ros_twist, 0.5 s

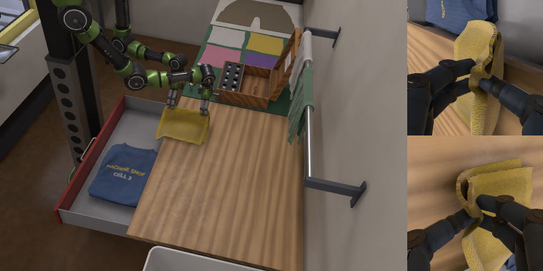R 582 14 904, 6 -39 -92, -2 -92 39, 0, tips 0 -6 141, 12 9 144, -12 6 146. L 400 14 904, 0 -75 -66, 0 66 -75, 0, tips 0 10 142, 12 -8 145, -12 -7 145. Base. Camera 767 -1342 2128, -9 70 -71, 97 21 9

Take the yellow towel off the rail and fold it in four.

right_twist: {linear: {x: 0.000, y: 0.083, z: -0.079}, angular: {x: -0.15, y: -0.04, z: 0.00}}
right_gripper: {position: 0.000}
right_thumb: {thumb_x: 0.000, thumb_y: 0.000, thumb_z: 0.000}
right_index: {index_x: 0.000, index_y: 0.000, index_z: 0.000}
right_middle: {middle_x: 0.000, middle_y: 0.000, middle_z: 0.000}
left_twist: {linear: {x: 0.000, y: 0.083, z: -0.078}, angular: {x: 0.10, y: -0.01, z: 0.01}}
left_gripper: {position: 0.000}
left_thumb: {thumb_x: 0.000, thumb_y: -0.002, thumb_z: 0.000}
left_index: {index_x: 0.000, index_y: 0.000, index_z: 0.000}
left_middle: {middle_x: 0.000, middle_y: 0.000, middle_z: 0.000}
cmd_vel: {linear: {x: 0.000, y: 0.000}, angular: {z: 0.000}}
